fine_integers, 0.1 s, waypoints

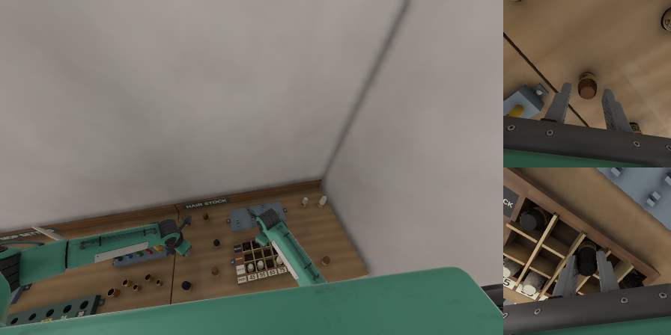R 416 -103 68, 0 0 -100, 77 -64 0, 26. L 419 270 54, 0 0 -100, -64 -77 0, 42. Base. Head -6 47. Camera 134 -7 882, 68 -8 -73, -11 -99 0
41574,-10347,6781,-28439,-13320,-18,2571,41861,26990,5379,29541,-10643,-37,4245,0,0,0,-1108,8199

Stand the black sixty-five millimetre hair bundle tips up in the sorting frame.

41561,-10344,5903,-28384,-13237,45,4171,41837,26966,5122,29533,-10694,29,245,-8,-4,-3,-1182,8212
